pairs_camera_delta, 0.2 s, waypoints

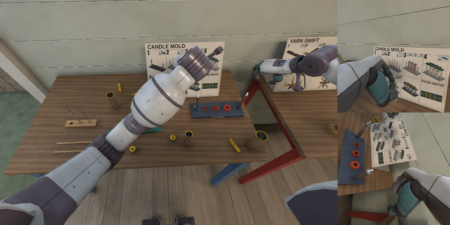R 483 -170 751, 31 22 92, -75 -54 38, 45, tips 21 25 153, 30 90 155, 6 91 154. L 94 -176 707, 30 29 91, 61 67 -42, 0, tips 24 -48 132, 27 -68 135, 9 -55 79. Base. Head -3 55. Camera 694, 0 -57 -82

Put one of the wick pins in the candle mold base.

R: position x=+0 y=+0 z=+0 thumb thumb_x=+0 thumb_y=+0 thumb_z=+0 index index_x=+0 index_y=+0 index_z=+0 middle middle_x=+0 middle_y=+1 middle_z=+0 | L: position x=+47 y=+29 z=-2 rotation rx=-0.5 ry=+1.1 rz=+1.6 thumb thumb_x=+1 thumb_y=-4 thumb_z=-1 index index_x=+1 index_y=+3 index_z=-2 middle middle_x=+0 middle_y=+0 middle_z=+0 | base forward=+0 left=+0 turn_left=+0.0 | head pan=+0.0 tilt=-0.1
